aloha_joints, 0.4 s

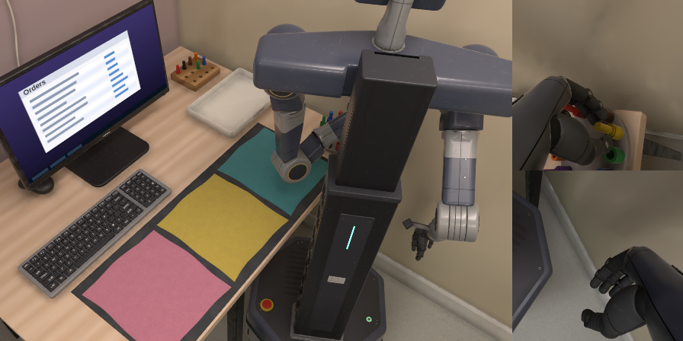R joints -5 -49 19 81 52 -21 -53, 62 -290 503, -30 1 -96, 96 0 -30, 30, tips 15 24 125, 21 69 125, 4 69 125, -12 70 122, -28 72 109. L joints -92 12 32 103 -43 -97 57, 330 -49 785, 1 4 -100, -99 -16 -2, 20, tips 15 -29 124, 23 -64 126, 7 -64 126, -10 -41 66, -21 -39 60. Torso joints 530. Base. Camera -862 182 1843, 66 6 -74, 13 -99 4
[-1.611, 0.210, 0.565, 1.802, -0.747, -1.689, 0.991, 0.21, 0.015, -0.029, 0.124, 0.023, -0.064, 0.126, 0.007, -0.064, 0.126, -0.010, -0.041, 0.066, -0.021, -0.039, 0.060, -0.089, -0.855, 0.329, 1.409, 0.912, -0.359, -0.918, 0.31, 0.015, 0.024, 0.125, 0.021, 0.069, 0.125, 0.004, 0.069, 0.125, -0.012, 0.070, 0.122, -0.028, 0.072, 0.109, 0.530, 0.000, 0.000, 0.000]

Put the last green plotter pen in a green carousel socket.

[-1.585, 0.246, 0.559, 1.865, -0.768, -1.744, 0.907, 0.21, 0.015, -0.029, 0.124, 0.023, -0.064, 0.126, 0.007, -0.064, 0.126, -0.010, -0.041, 0.065, -0.021, -0.039, 0.059, -0.089, -0.855, 0.329, 1.410, 0.912, -0.359, -0.918, 0.31, 0.015, 0.024, 0.125, 0.021, 0.069, 0.125, 0.004, 0.069, 0.126, -0.012, 0.071, 0.122, -0.027, 0.073, 0.109, 0.530, 0.000, 0.000, 0.000]
